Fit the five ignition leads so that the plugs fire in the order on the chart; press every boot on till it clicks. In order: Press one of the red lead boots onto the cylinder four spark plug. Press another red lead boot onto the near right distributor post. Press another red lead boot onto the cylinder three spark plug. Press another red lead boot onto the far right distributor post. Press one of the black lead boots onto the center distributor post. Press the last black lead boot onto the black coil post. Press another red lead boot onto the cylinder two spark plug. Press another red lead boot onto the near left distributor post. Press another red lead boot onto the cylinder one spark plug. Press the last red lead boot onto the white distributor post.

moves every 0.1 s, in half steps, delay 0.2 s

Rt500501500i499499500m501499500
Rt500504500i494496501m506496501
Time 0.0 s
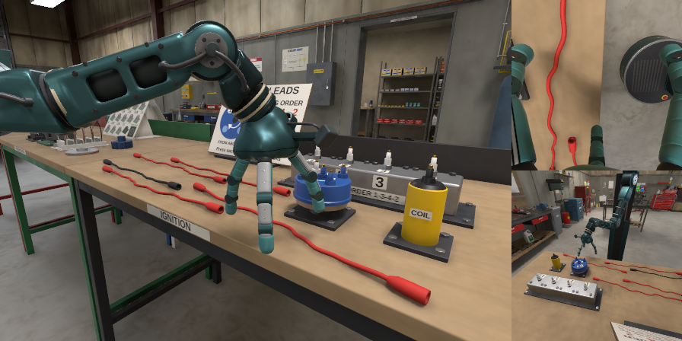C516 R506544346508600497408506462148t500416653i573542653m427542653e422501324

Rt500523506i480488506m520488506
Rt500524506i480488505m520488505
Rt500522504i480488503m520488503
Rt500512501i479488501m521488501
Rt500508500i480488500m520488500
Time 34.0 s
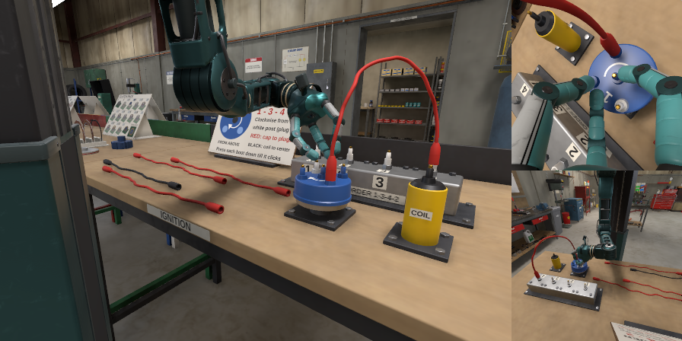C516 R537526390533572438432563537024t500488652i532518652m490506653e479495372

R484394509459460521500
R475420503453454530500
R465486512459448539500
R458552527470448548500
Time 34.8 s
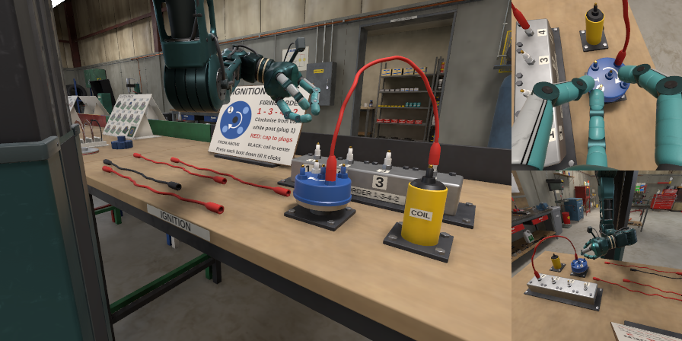C516 R526514405547562437412525459024t500488652i532518652m490506653e474496370

R463600538489458547500
R469586536493464539500
R480564524498478526500
R490544510501490512500
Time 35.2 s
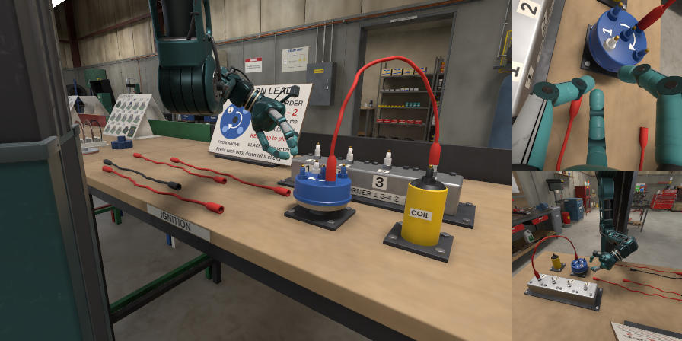C516 R518536413542570443425491434024t500488652i532518652m490506653e473496369

R498522501
R500508500501500502500
R502500499
hold
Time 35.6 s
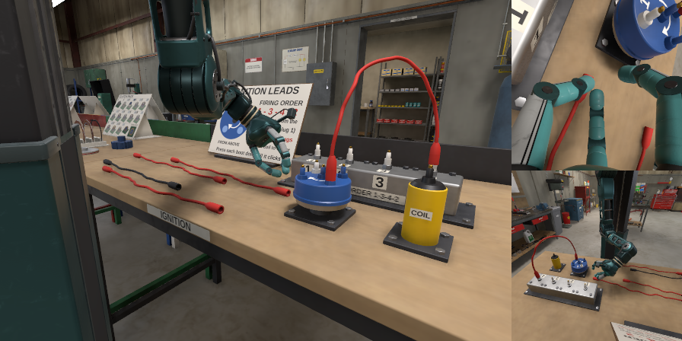C516 R516544415541573445431485429024t500488652i532518652m490506653e473496369

Rt500489500i492495500
Rt500487499i492495502
Rt500486499i492495502
Rt500483500i491495501
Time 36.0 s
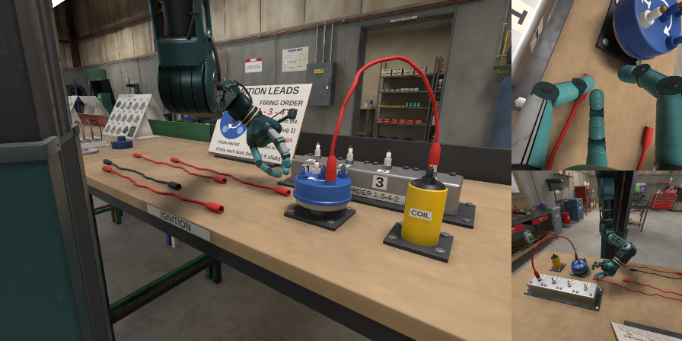C516 R516544415540573445431485429024t500486652i531518653m490506653e473496368

Ri489494500
Ri488493499
Ri491495498
Ri494497498
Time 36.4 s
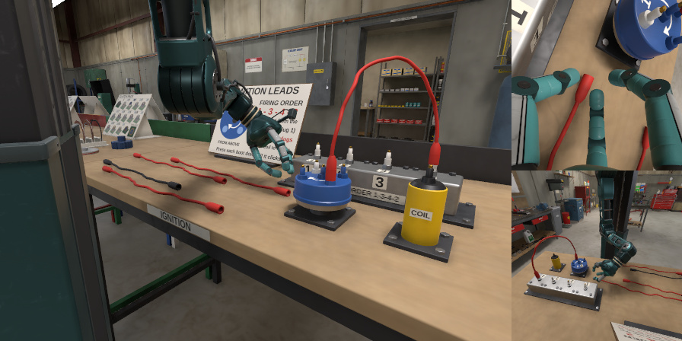C516 R516544415540573445431485429029t500466652i520512654m490506653e473496368

hold
hold
R490514492501502502500
R483530485
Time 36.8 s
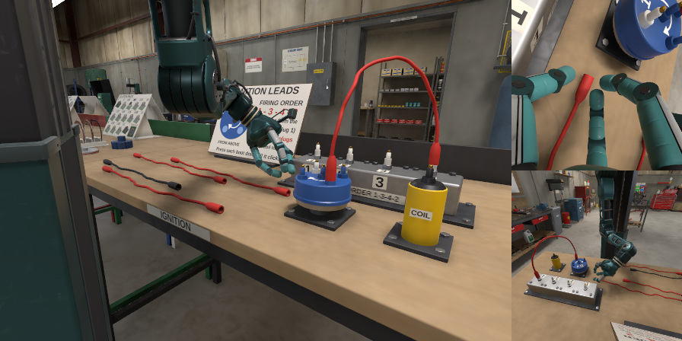C516 R516544415540573445431485429024t500463652i511506653m490506653e473496368

R483538485
R488538489503500501500
R494532495
R497526499
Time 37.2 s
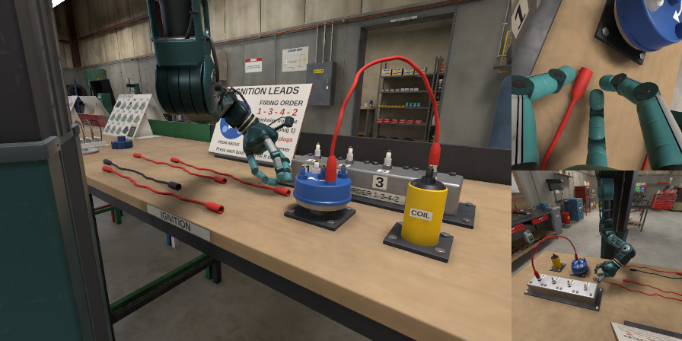C516 R513551412539574446431485429024t500463652i511506652m490506653e472497366

R498520501
R500514500
hold
R500502500
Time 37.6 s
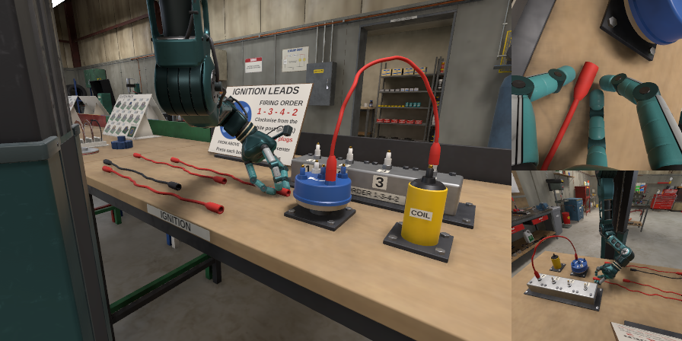C516 R512555412539575446431485429024t500463652i511506652m490506653e472497366

hold
Rt500500501
Rt500502501i498499500m503498500
Rt500504500i496497500m505497499
Rt500505500
Rt500506500i495497500m504497500
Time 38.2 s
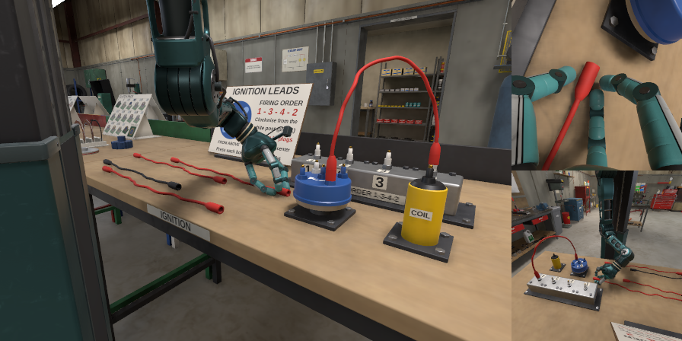C516 R512555413540575446431486429022t500464653i510506653m491505653e472497366

Rt500505500i495497500m503498500
Rt500505500
Rt500506500
Rt500505500i497498498
